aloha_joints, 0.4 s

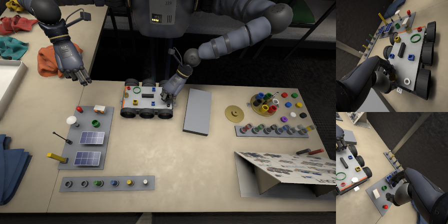R joints 98 77 -81 119 89 -69 19, 481 -291 243, 0 1 -100, 91 42 0, 25, tips 15 27 124, 24 67 125, 6 67 125, -10 40 66, -21 39 59. L joints 109 34 -125 124 52 -38 65, 446 42 77, -1 0 -100, -70 72 1, 26, tips 16 -27 125, 24 -68 125, 6 -68 125, -10 -42 56, -22 -42 51. Torso joints 701. Base. Camera 883 -7 744, -46 6 -89, 1 100 6
[1.903, 0.591, -2.189, 2.162, 0.908, -0.655, 1.141, 0.27, 0.016, -0.027, 0.125, 0.024, -0.068, 0.125, 0.006, -0.068, 0.125, -0.010, -0.042, 0.056, -0.022, -0.042, 0.051, 1.717, 1.340, -1.409, 2.076, 1.550, -1.207, 0.340, 0.26, 0.015, 0.027, 0.124, 0.024, 0.067, 0.125, 0.006, 0.067, 0.125, -0.010, 0.040, 0.066, -0.021, 0.039, 0.059, 0.701, 0.000, 0.000, 0.000]

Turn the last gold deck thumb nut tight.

[1.765, 0.421, -2.009, 2.199, 0.849, -1.359, 1.947, 0.32, 0.016, -0.024, 0.125, 0.024, -0.070, 0.125, 0.006, -0.070, 0.125, -0.010, -0.040, 0.063, -0.021, -0.040, 0.057, 1.716, 1.339, -1.410, 2.077, 1.548, -1.206, 0.342, 0.26, 0.015, 0.027, 0.124, 0.024, 0.067, 0.125, 0.006, 0.067, 0.125, -0.010, 0.040, 0.066, -0.021, 0.039, 0.059, 0.702, 0.000, 0.000, 0.000]
